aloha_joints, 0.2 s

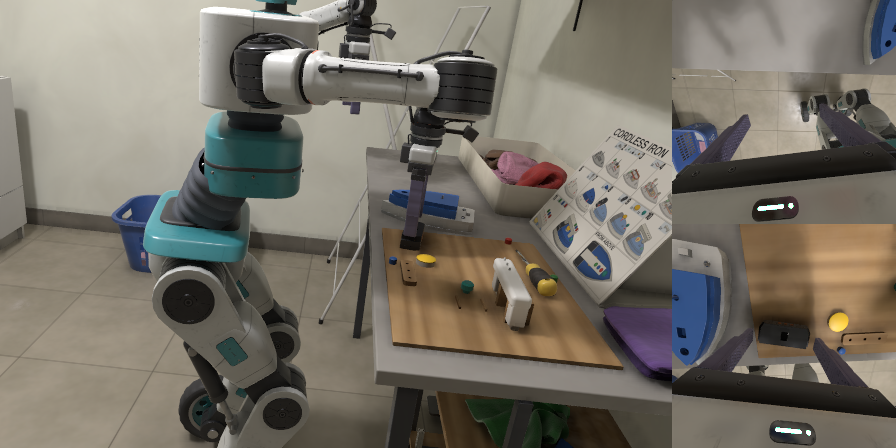R joints 95 33 -101 116 -90 80 -75, 377 -100 55, 0 0 -100, -37 -93 0, 111. L joints 109 85 -82 128 -71 110 -133, 299 356 211, 0 0 -100, 0 -100 0, 128. Torso joints 301. Base. Camera 30 -1151 451, 16 92 -36, 99 -13 10
[1.909, 1.480, -1.439, 2.242, -1.242, 1.913, -2.321, 1.00, 1.657, 0.569, -1.770, 2.027, -1.577, 1.401, -1.315, 0.87, 0.301, 0.000, 0.000, 0.000]

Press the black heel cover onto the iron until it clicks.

[1.909, 1.480, -1.439, 2.242, -1.242, 1.913, -2.321, 1.00, 1.623, 0.564, -1.793, 2.019, -1.621, 1.376, -1.310, 0.87, 0.301, 0.000, 0.000, 0.000]
